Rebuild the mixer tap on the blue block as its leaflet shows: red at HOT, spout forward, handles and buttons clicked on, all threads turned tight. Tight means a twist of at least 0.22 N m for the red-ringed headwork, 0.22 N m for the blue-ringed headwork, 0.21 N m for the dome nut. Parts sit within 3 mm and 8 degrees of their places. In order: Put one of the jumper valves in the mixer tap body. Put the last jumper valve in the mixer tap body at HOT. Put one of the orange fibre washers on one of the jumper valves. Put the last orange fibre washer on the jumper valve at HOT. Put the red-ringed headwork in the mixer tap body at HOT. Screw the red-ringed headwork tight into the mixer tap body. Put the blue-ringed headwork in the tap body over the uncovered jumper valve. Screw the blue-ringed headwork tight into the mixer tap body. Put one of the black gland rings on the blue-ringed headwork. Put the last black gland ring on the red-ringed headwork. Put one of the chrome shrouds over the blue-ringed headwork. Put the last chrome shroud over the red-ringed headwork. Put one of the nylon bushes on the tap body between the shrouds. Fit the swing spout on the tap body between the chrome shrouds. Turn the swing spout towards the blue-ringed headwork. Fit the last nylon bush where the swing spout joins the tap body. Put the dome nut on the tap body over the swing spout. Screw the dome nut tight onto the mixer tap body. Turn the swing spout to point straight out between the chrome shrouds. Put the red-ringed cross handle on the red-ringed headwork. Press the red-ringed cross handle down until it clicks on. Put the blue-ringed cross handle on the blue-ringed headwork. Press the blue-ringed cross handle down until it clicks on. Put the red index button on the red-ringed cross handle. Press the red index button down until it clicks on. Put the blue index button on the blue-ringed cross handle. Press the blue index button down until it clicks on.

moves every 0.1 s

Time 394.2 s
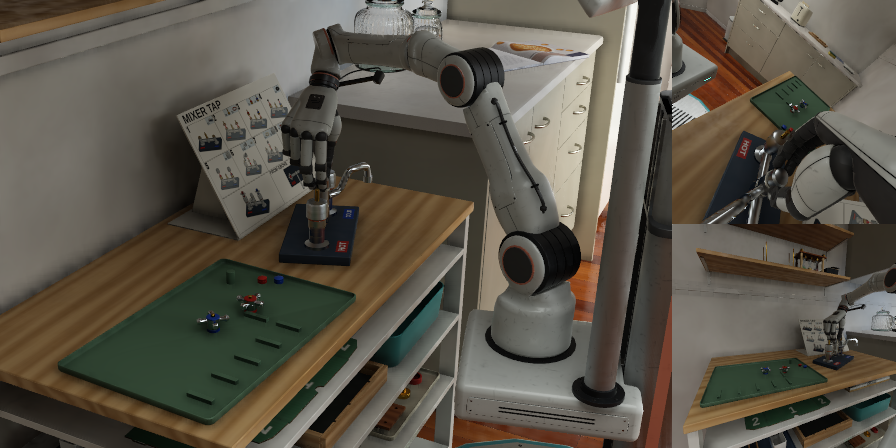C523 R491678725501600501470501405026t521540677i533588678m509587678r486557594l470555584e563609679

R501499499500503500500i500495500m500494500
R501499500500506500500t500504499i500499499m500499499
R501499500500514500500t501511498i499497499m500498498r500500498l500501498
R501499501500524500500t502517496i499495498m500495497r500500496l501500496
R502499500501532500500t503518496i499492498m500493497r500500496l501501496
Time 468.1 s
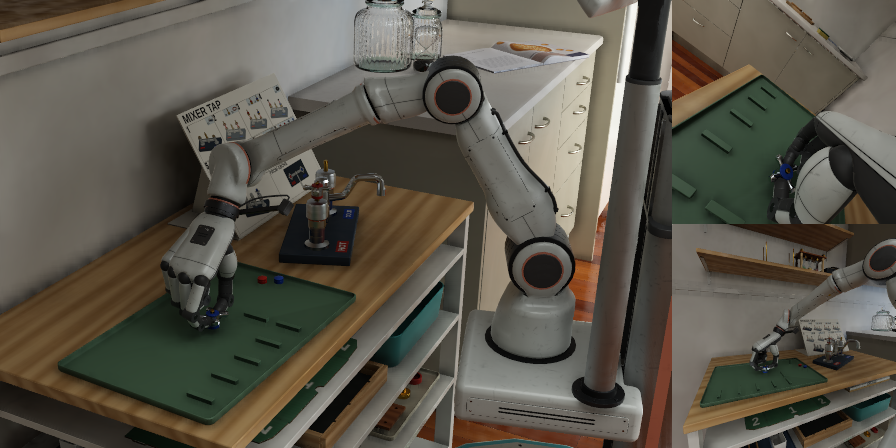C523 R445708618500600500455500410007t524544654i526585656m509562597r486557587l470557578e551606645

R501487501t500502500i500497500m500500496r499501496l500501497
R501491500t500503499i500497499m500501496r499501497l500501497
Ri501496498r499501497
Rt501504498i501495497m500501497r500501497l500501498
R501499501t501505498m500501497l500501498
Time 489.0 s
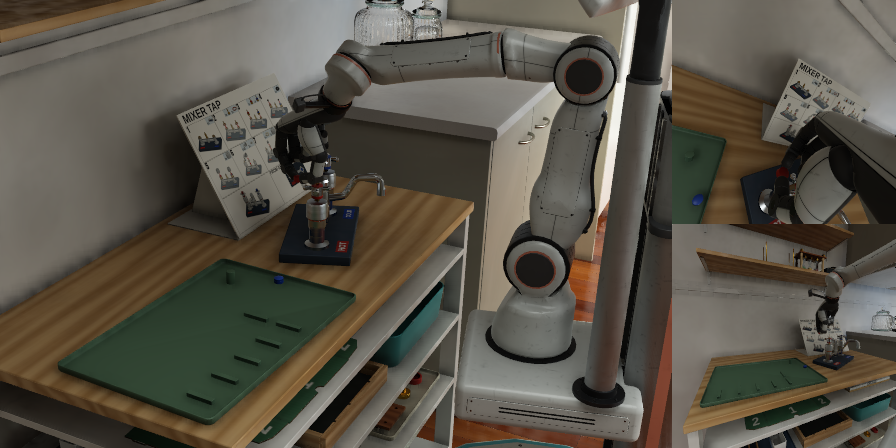C523 R483665693499600500436499577004t525548654i526584656m509562595r486559584l469558576e605594637

R524483531
R521495526
R514507517
R507514509
R502512503
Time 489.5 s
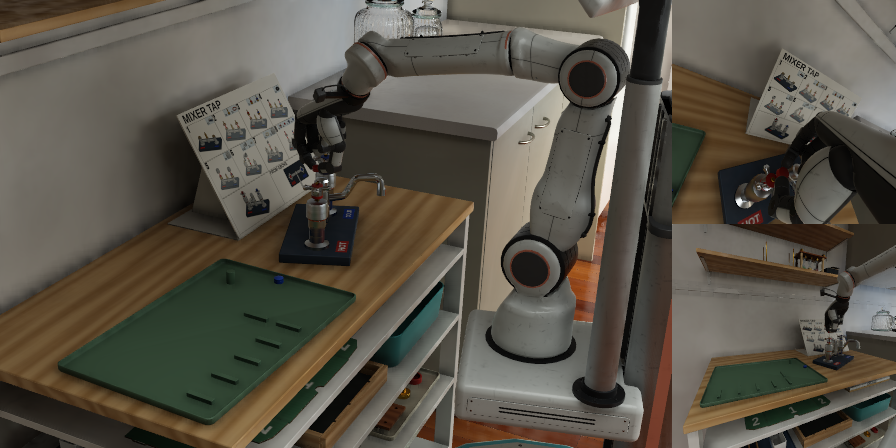C523 R490666703499600500436500577004t525548654i526584656m509562595r486559584l469558576e608595634

hold
R500500499500500500500
hold
hold
R501507500
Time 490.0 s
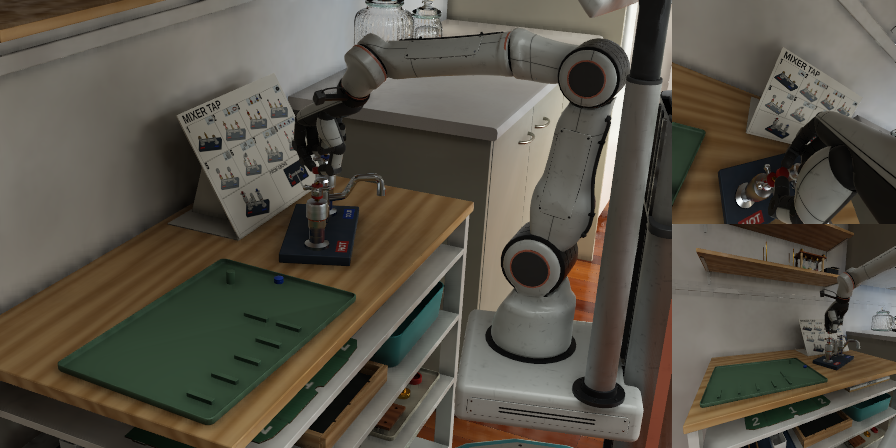C523 R490667703499600500436499577004t525548654i526584656m509562595r486559584l469558576e607595634

R501515500
R501516500
R500510500
R500504500
R500501500
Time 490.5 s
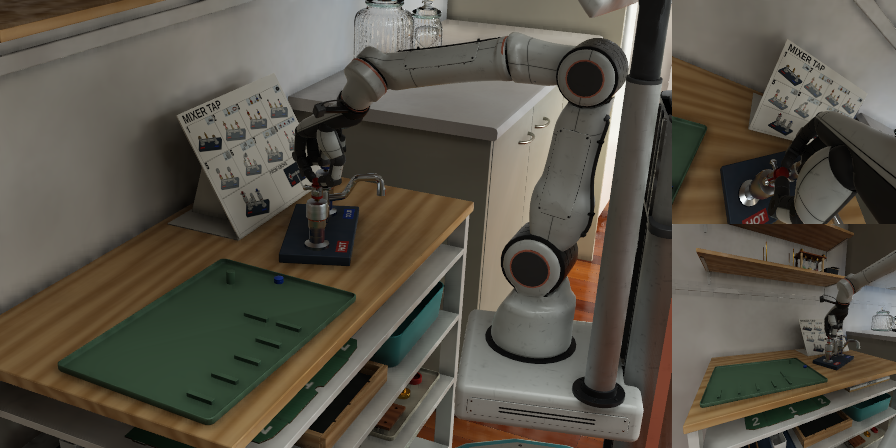C523 R490673703499600500436500577004t525548654i526584656m509562595r486559584l469558576e607595635

hold
hold
Rt500501500i500498499
Rt500499500i500499500
Ri500501500
R501499500t500498500i500502500
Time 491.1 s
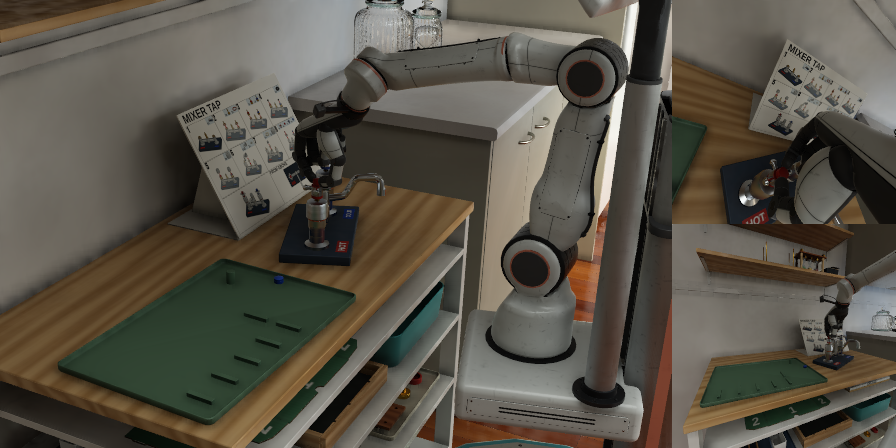C523 R490673703499600500436500577006t525546655i526585656m509562595r486559584l469558576e607595635

R500496500t500498500i500503500
R500492500t500498500i500503500
R500489500t500499500m500500504r500499503l500499502
R500489500i499502500m500500507r500497504
R500493500m500500508r500497505l500499502
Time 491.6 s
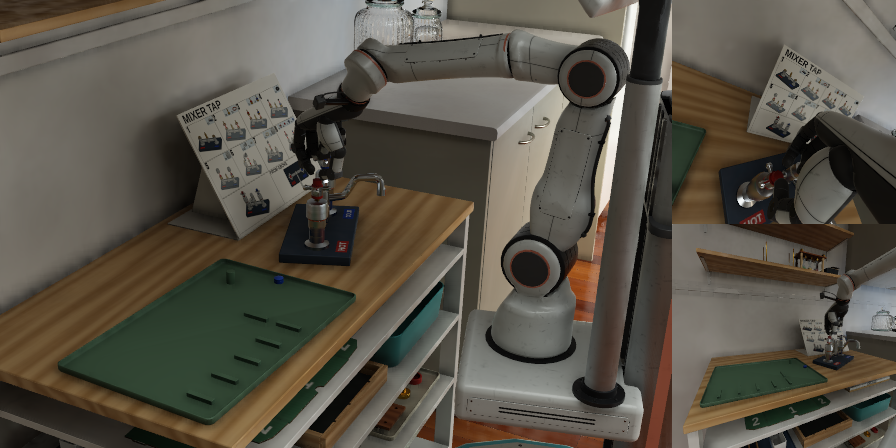C523 R490668703499600500436499577009t524544655i525588656m509562600r486557587l469557578e607595634

Rm500500506r500498504l500500502
Rr500500503l500500502
Rm499500502r500500503l501500502
Rt500503500i500497500r500501503l501499505
Rt500505500i501495500r500501503
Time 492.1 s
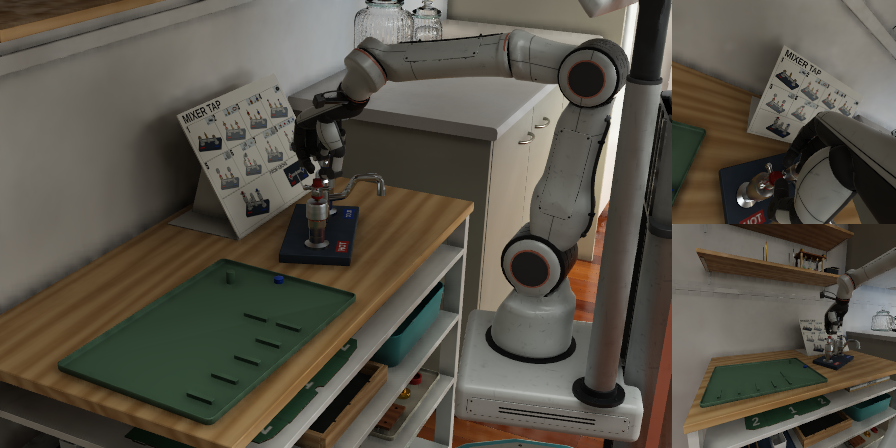C523 R490668703499600500436500577007t524546655i525588657m509562605r486556593l470556583e607595634

Rm500500501
Rt500503500i501495500
Rt500502500i500495500
Rt500502500i500495500
Rt500503500i500495500
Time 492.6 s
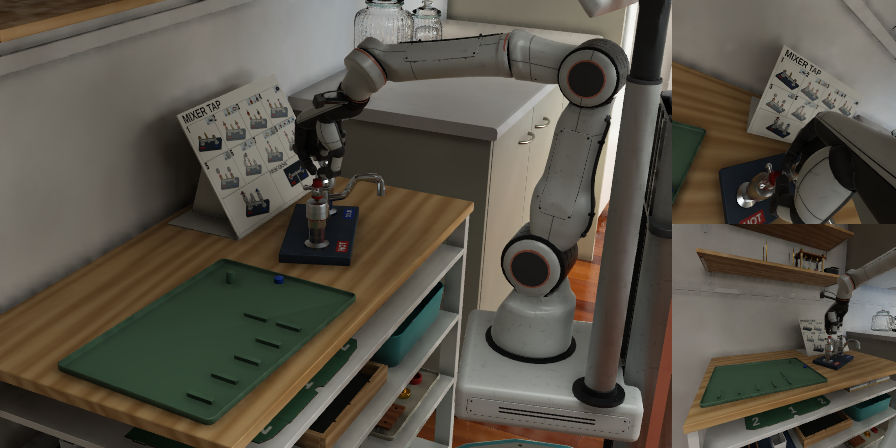C523 R490668703499600500436500577000t524550655i526581657m509561605r486557594l470556585e607595634

Rt500504500i501495500
Rt500504500i501495500
Rt500504500i500495500
R500500500t500504500
R500503500t500504500
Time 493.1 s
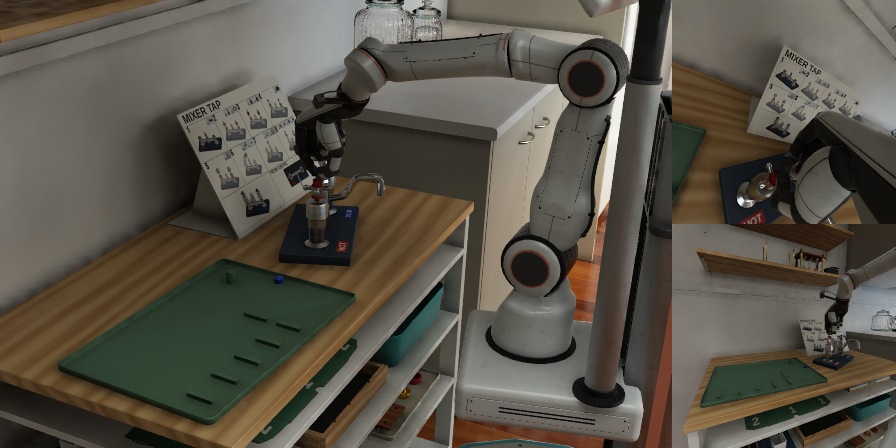C523 R490668703499600500436500577000t524556655i526575658m509561605r486557594l470556585e607595634

R500507500t500500499i500498499
R501509500t501507496i502491495m500500498r500500498l501500499
R501509500t500504497i501494497m500499495r500500496l501501496
R501511500t500502499i500498499r500500496
R501513500t501506498i501494498m500500495r500500496l500500496
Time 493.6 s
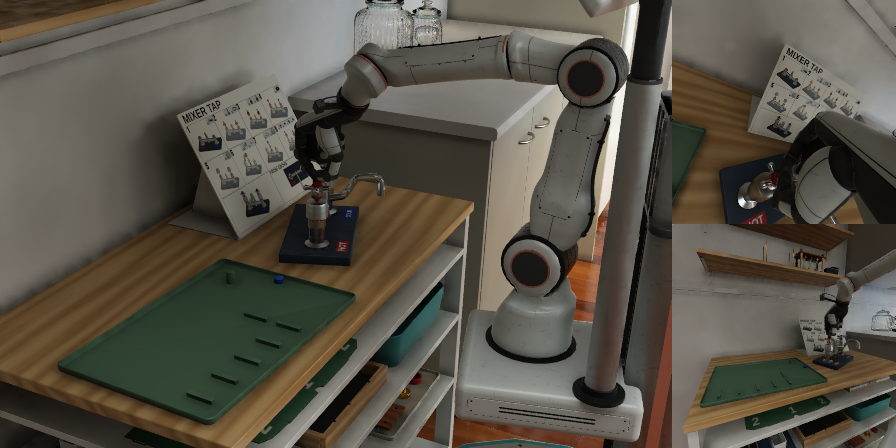C523 R489671704498600500436499577000t524557653i527573655m509561601r486557590l470557581e607595635

R502516499t502518492i503484491m500500496r500500496l500500497
R502518499t505528484i506475483m500500496r500500496l500501497
R501518499t505529483i506474482m500500496r500501496l501501497
Rm500500496r500501496l501501497
R501518500i506475484m500500496r500501496l500501497
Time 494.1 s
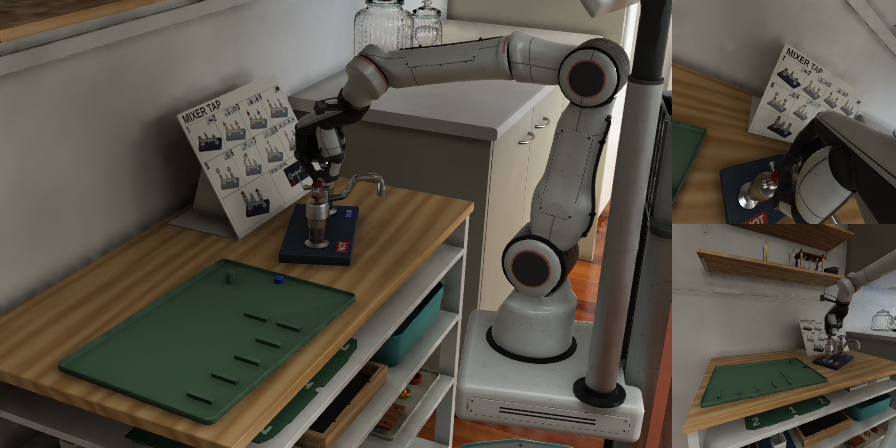C523 R490671703498600500436498577000t524557652i527572653m509561594r487557584l470558576e607595634

Rm500501496r499501496l500501497
R501516500t505528484m500501498r499501498
R501510500t504519490i504484490m500500502r500500502l501499501
R501502500t502501498i500503499m500497506l501497504
R501496500t501488503i498516503m500500509r500500507l501497509
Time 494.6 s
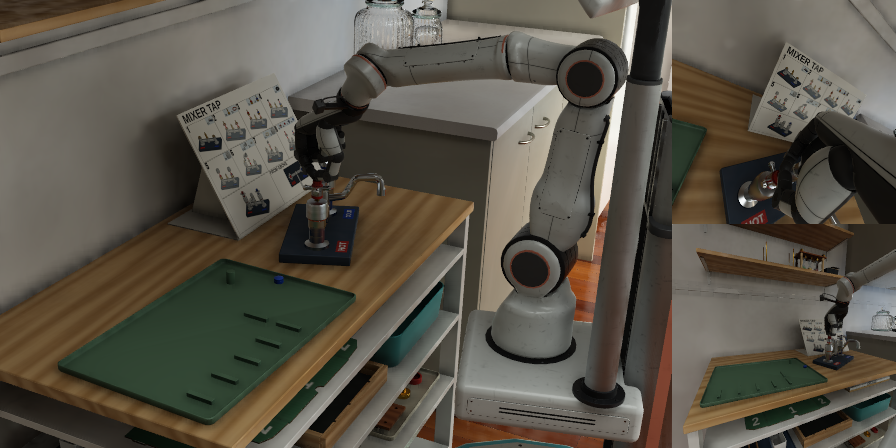C523 R490671703499600500436500577000t525557652i527574653m509560596r486558584l470556577e607595635

R501491500t500486503i497517503m500500507r500499506
R501491500i498513503m500500505l500500505
Rm500500503r500500503l500500503
R500499500t500499500m500500503r500500503
Rr500500503
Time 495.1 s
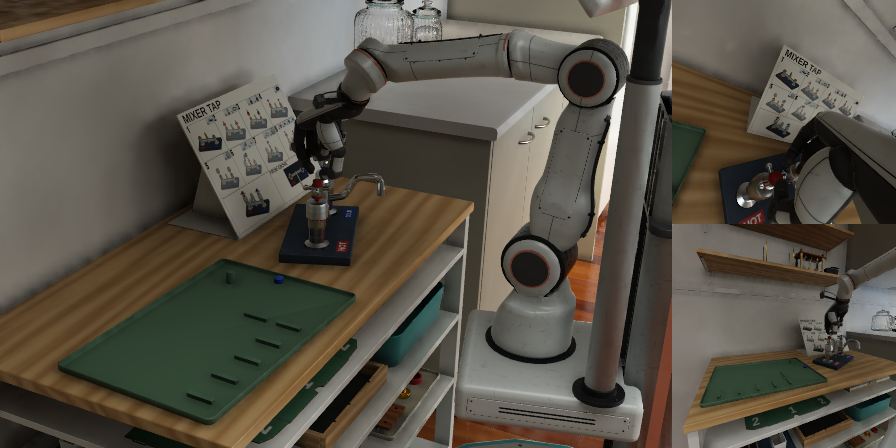C523 R490668703499600500436500577010t524543655i525590657m509560603r486557592l470555584e607595634

Rm499501502r499500503
Rm499501502
R500504500m500501502
R500508500m500501501
R501510500
R501509500
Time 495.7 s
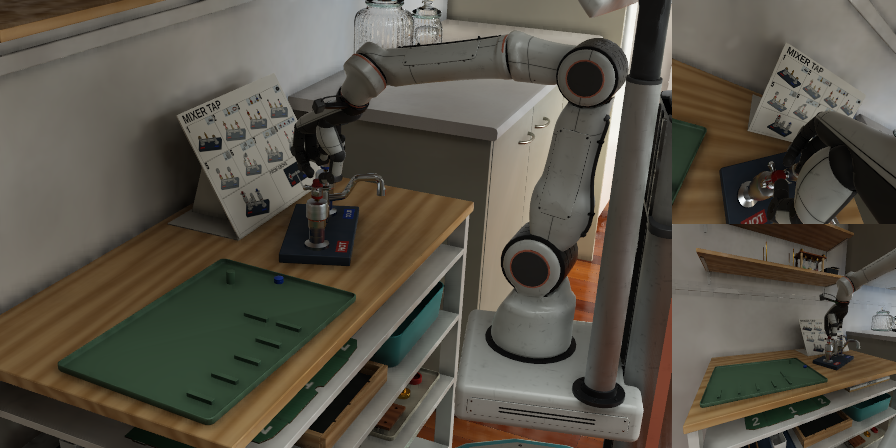C523 R490671703499600500436500577010t524544655i525590657m509562605r486557594l470555585e607595635

hold
R500502500
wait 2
Rt500503500i500497500
Rt500505500i500495500
Ri500495500
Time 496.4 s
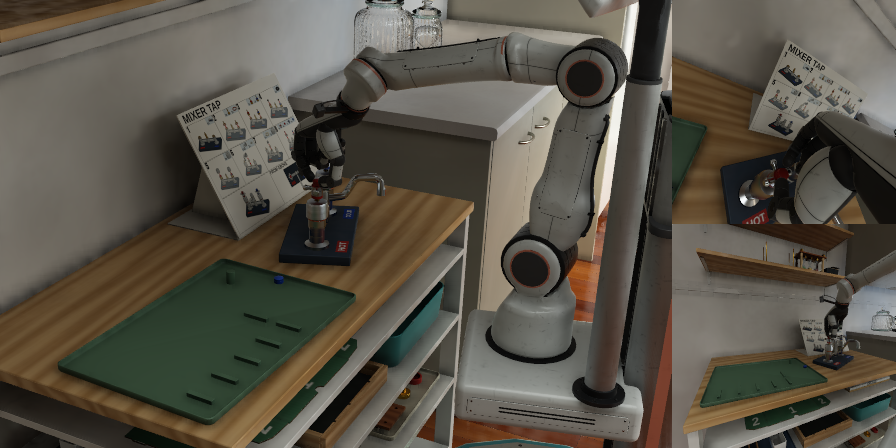C523 R490673703499600500436500577007t524546655i525588657m509562605r486557594l470555585e607595635

Rt500498500i501495500
Ri501495500
Ri500495500
Rt500501499i500499499
Rt500504499i500498498m500500498r500501498l500500498
Rm500499495r500500496l501500496
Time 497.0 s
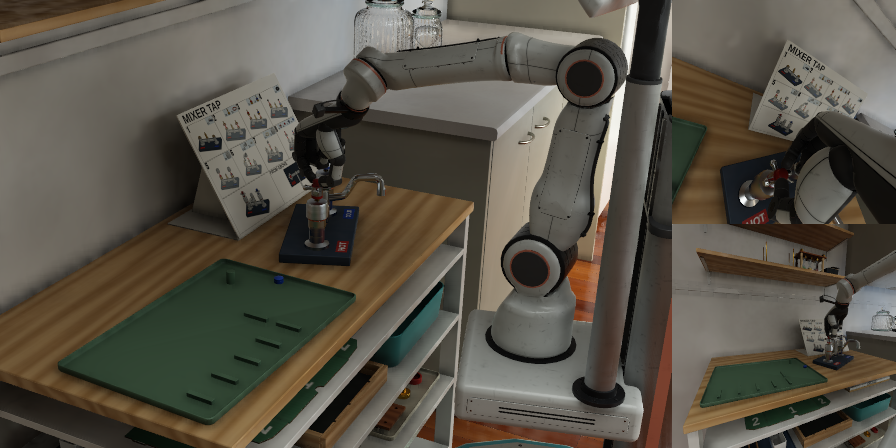C523 R490673703499600500436500577005t524546654i526583657m509562605r486557594l470555584e607595635

Rt500504499i500497498r500500496
Rm500500495r500500496l501501496
R500497500i501497499m500500496r500500496l501501496
R500496500m500500496r500501496
R501496500m500501496r500501497l500501497
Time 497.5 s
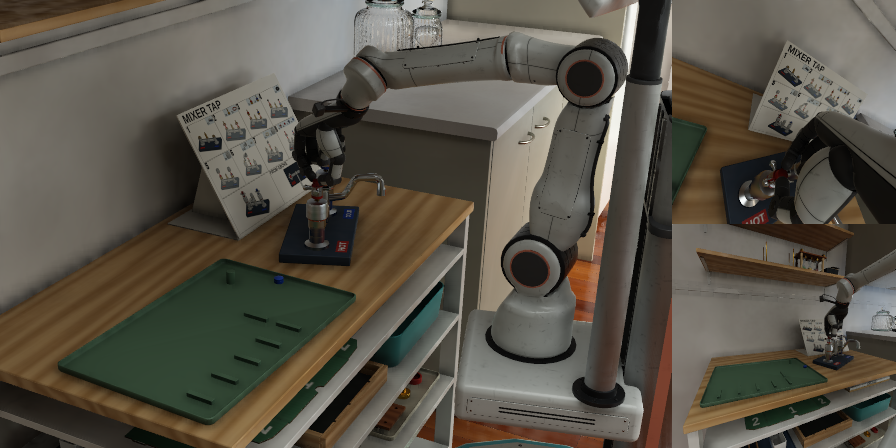C523 R490672703499600500436500577002t524547654i526582656m509561597r486557587l470556578e607595635

hold
Rt501502500i500497500r500502498l500501499
hold
Ri500498500
Rt500501499i500500499r500499500
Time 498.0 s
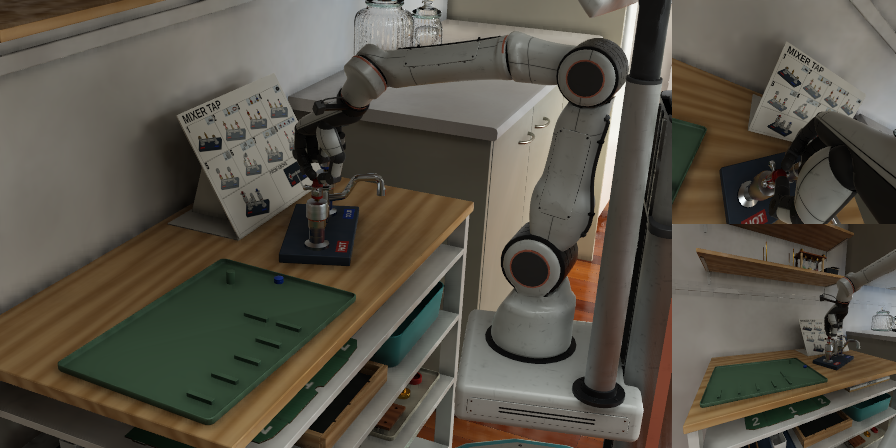C523 R490671703499600500436499577002t524548654i526581657m509562594r486559584l470558576e607595634

Rt500499499i500501499r500499501
Rt500498500i500502500r500499501
R500499500t500497500i500502500
R500491500t500497500i500503500
R499482499t500494500i499507500m500500502r500500502l500499502
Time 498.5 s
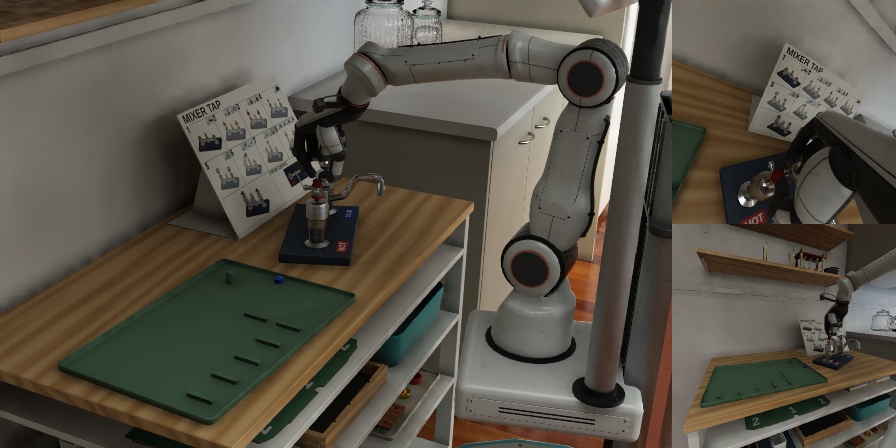C523 R490669703499600500436500577007t524545654i526585656m509562594r486558585l470558576e607595634

R496476492500498500500i499508500m500499506r500500503l501498504
R491477483500496500500t500497501m500500508r500498504l501498504
R485494472500494500500m500500507r500498504l501498504
R481513464500492500500m500500505r500500503l500500503
R480527463500491500500i499500500r500500503l500500503
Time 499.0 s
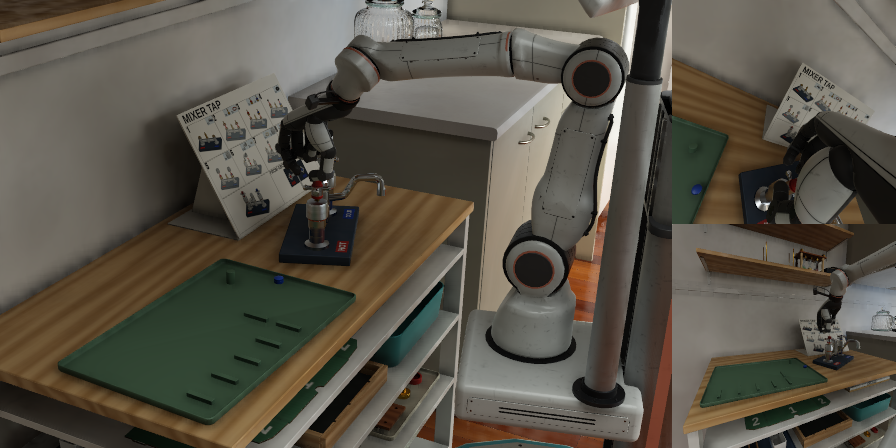C523 R483667690499600501429499570014t524541655i525592656m509561604r486557591l470555582e608595636

R481532465499491500500
R483537468499491501500r499500502l500500502
R484539470499491501500
R486540473499491501500
R488542476499492501500
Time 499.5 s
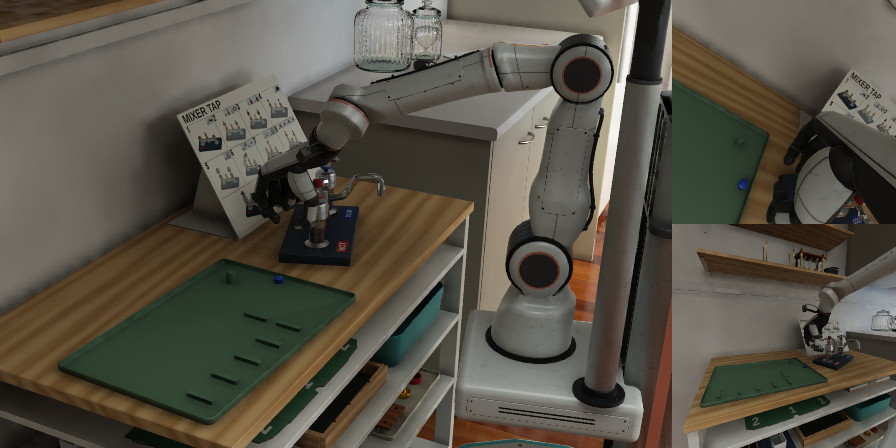C523 R475687673500600501418499557014t524541655i524592656m509561605r486557593l469555585e603594639

R491541481499493501500
R493536486499494501500
R496530492499496501500
R499523497499498501500
R501512500
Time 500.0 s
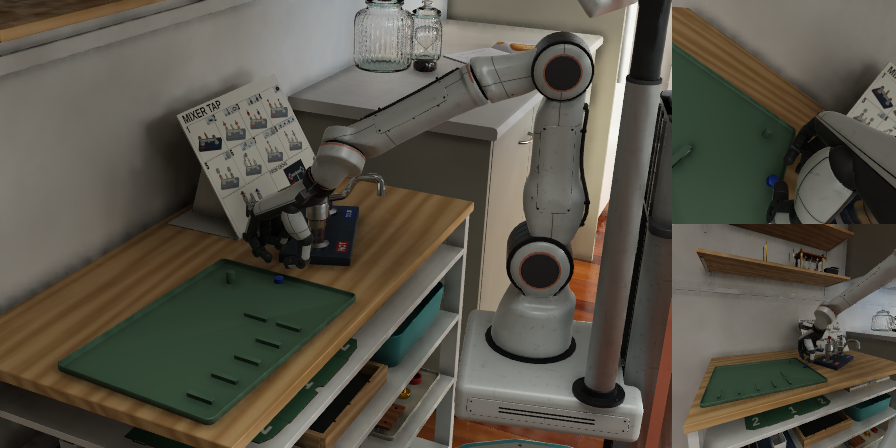C523 R472703668500600500414500551014t524541655i524592656m509561605r486557593l469555585e595594641

R501504500
R501500500
hold
R501501501
R501511501
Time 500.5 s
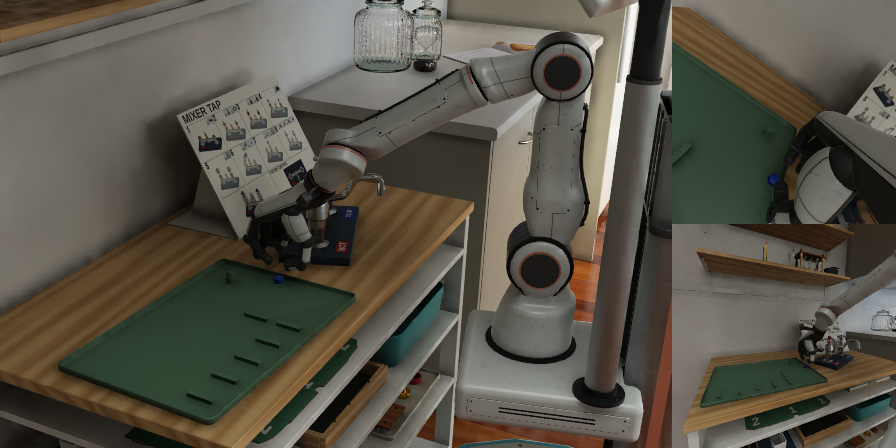C523 R472704668499600500414499551014t524541655i524592656m509561605r486557593l469555585e595594641

R501521501
R500521501
R500515501
R501507500
R501502500
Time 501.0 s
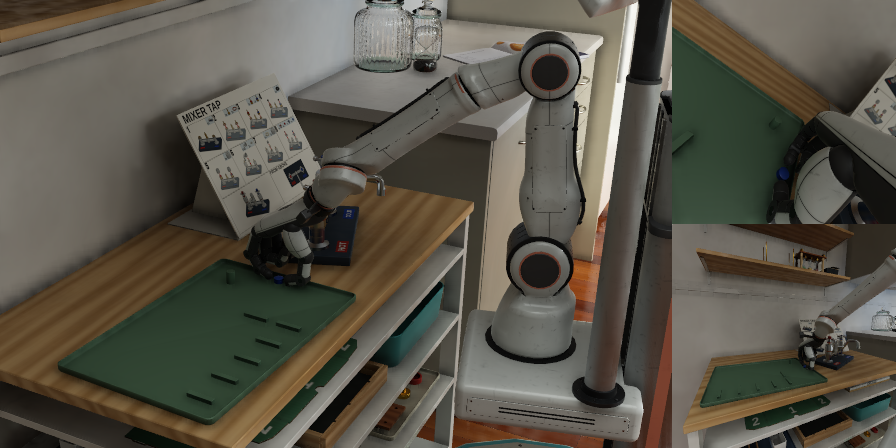C523 R472712668499600499414500551014t524541655i525592656m509561605r486557593l469555585e590594642

Ri500500501
hold
Rt500503500i500499501
Rt500505500i500496501
hold
Rt500503500i500496501
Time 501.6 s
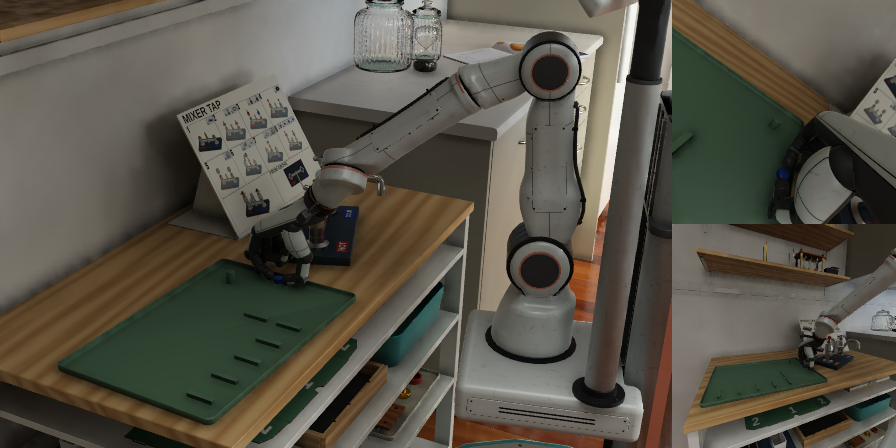C523 R472712668499600499414499551008t524546655i525588656m509561605r486557593l469555585e590594642

Rt500502500i500496501
Rt500502500i500496501
Rt500503500i500496501
Rt500499500i500500501
Rt500501499i500499499m500500499r500501499l501500499
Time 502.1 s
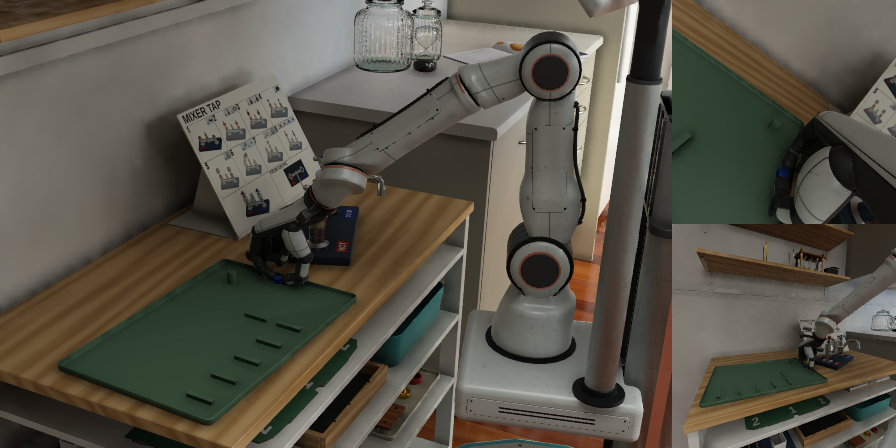C523 R472712668499600499414499551005t524547655i525585656m509561605r486557593l469555585e590594642

Ri500499499m500500496r500500496l501501496
R501500500t501503498i501497499m500500495
R501496500i500498500m500500495r500500496l501501496
R500492500500499500500m500500495r500500496l501501497
R500488500t500502500m500500496r500501496l500501497
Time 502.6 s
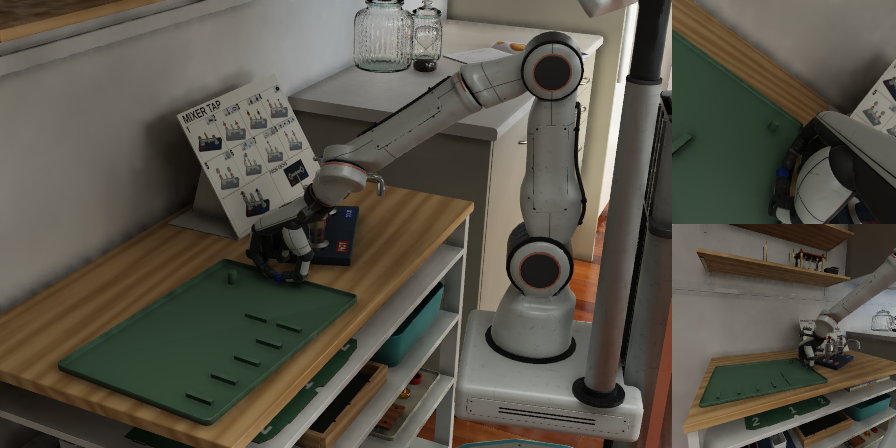C523 R472710668499600499413499550004t525548654i525584656m509562597r486557587l470557579e591594641

R501487500i500497499m500501497r500501497l500501497
R501492500m500501498r500502498
hold
hold
Rt500504499m500500499r500501499
R500498501
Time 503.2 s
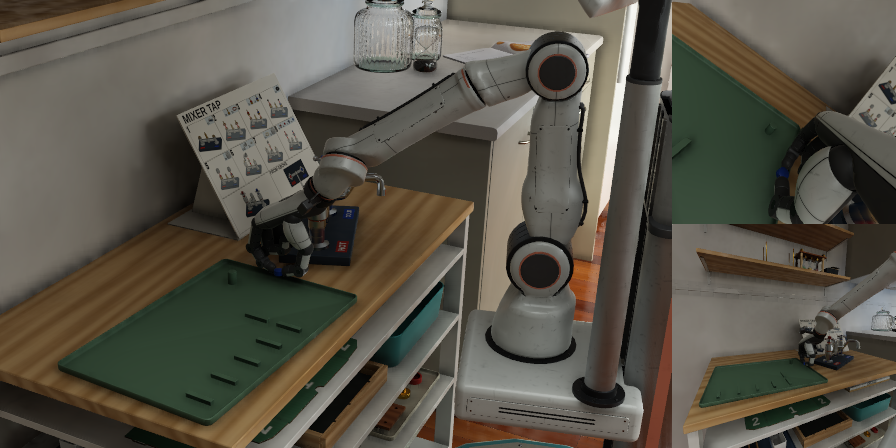C523 R472708668499600499413499550004t524547655i525584656m509562595r486559585l469558577e593594641

R500489502500501500500
R500478505
R498468513500502500500
R497463522500503500500
R497462530500504500500
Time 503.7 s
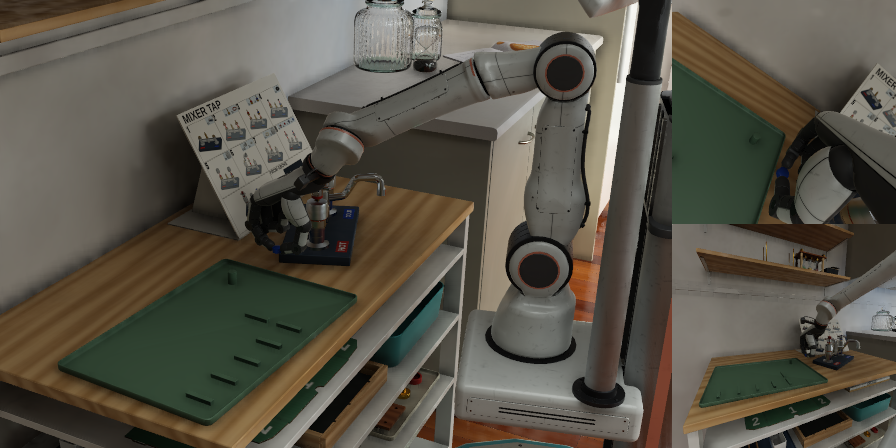C523 R471695673499600500415499553004t524548655i525584656m509562594r486559584l469558576e597594640

R498463536500505500500
R499467540500506499500
R500469543500506499500
R503472543501505500500
R505473544501505500500
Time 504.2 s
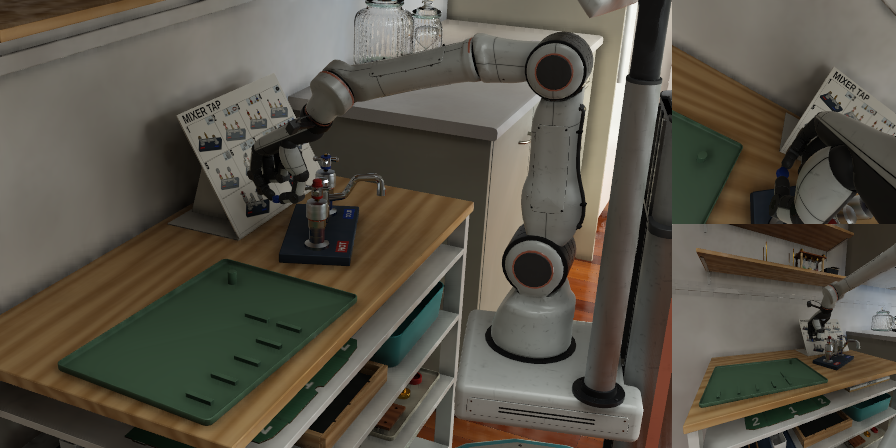C523 R470677695499600499421500561004t524548655i525584656m509562594r486559584l469558576e594594641

R507475545501506500500
R510477546501506500500
R513479546501506500500
R515480546501506500500
R519483546501506500500
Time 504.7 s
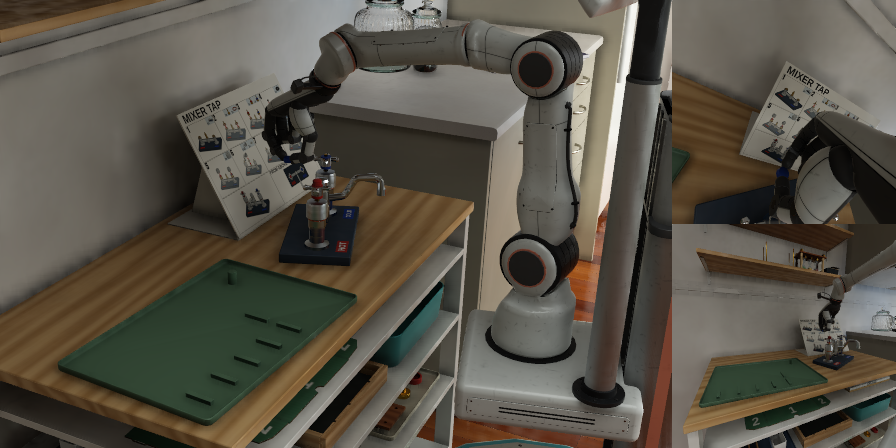C523 R475665720499600499428500569004t524548655i525584656m509562594r486559584l469558576e589594645

R522486545501505500500
R526489544501505500500
R529494541501505499500
R529501534501505499500
R526507527501504500500
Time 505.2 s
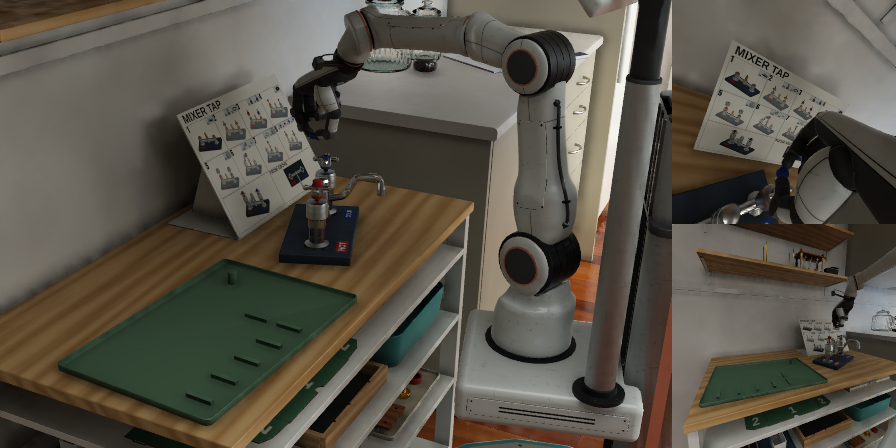C523 R488661744499600499435500576004t524548655i525584656m509562594r486559584l469558576e587594649

R518513517
R510516508
R504511502501501499500
hold
R500499498501500500500
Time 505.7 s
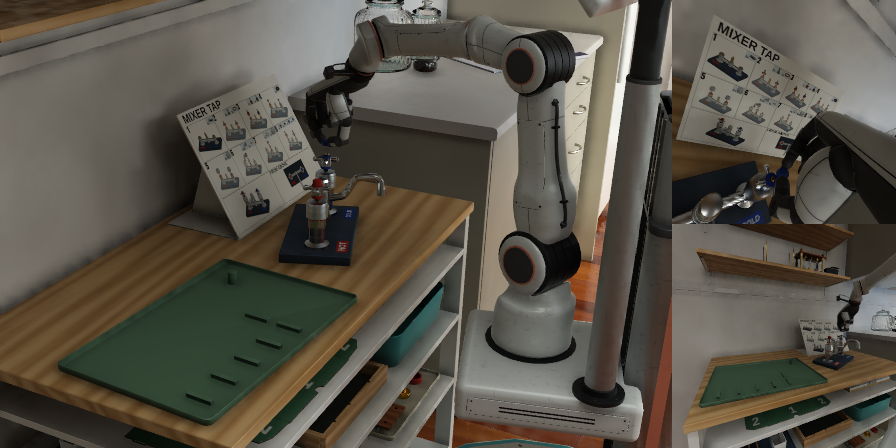C523 R493667749499600500437500577004t524548655i525584656m509562594r486559584l469558576e587594650

hold
hold
hold
hold
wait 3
R500508498
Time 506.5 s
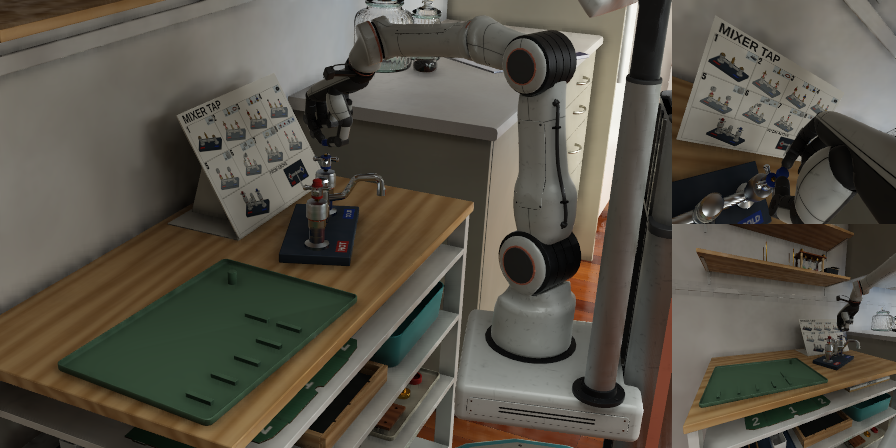C523 R493667749499600500436499577004t524548655i525584656m509562594r486559584l469558576e588594649

R500515498
R500515499
R500510499
R501505499
Rt501502499
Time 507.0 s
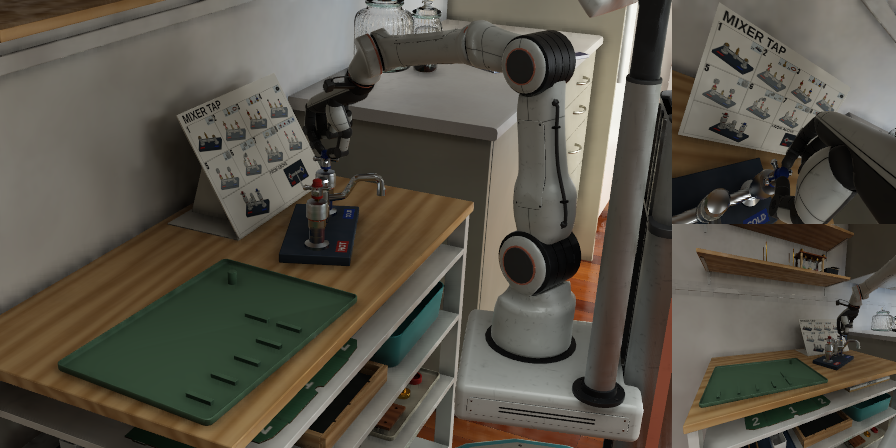C523 R493673748499600500436499577004t524548655i525584656m509562594r486559584l469558576e587594650

hold
R500500500
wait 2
Rt500502500i500498500
Rt500501500i500500501
Rt500499500i500501500
R500499499t500498500i500502500
